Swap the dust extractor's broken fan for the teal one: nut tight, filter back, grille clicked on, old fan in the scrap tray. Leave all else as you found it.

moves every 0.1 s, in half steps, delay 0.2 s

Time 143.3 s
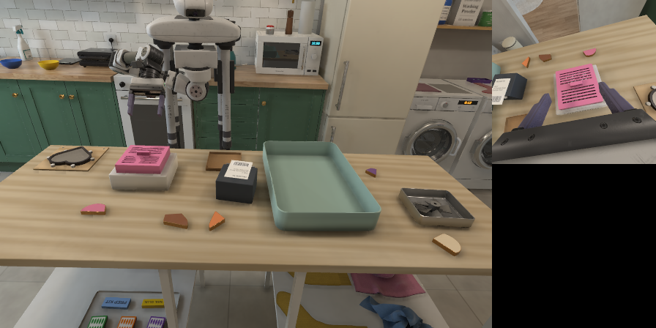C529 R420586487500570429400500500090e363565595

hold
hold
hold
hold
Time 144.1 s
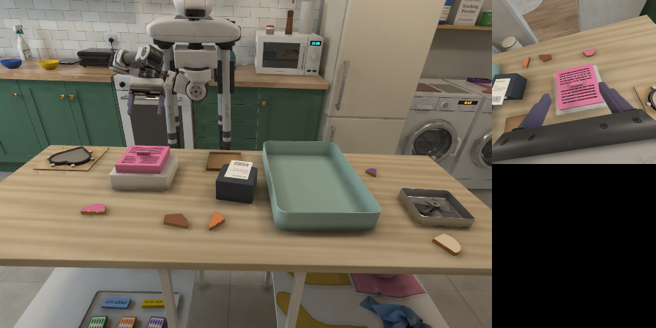C529 R420586487500570429400500500090e363565595

done
